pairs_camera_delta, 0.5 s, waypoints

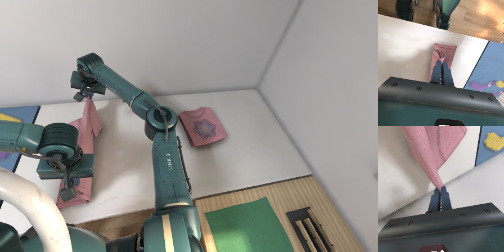R -414 -127 715, -50 31 81, -86 -16 -48, 4. L -334 160 503, -33 62 71, -92 -6 -38, 4. Base. Camera 1444, 10 -61 -78

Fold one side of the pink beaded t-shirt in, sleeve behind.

R: position x=+19 y=+10 z=+20 rotation rx=-0.5 ry=-1.5 rz=+1.2 grip=-4 | L: position x=+17 y=+10 z=+19 rotation rx=-0.6 ry=-1.2 rz=+0.9 grip=+2
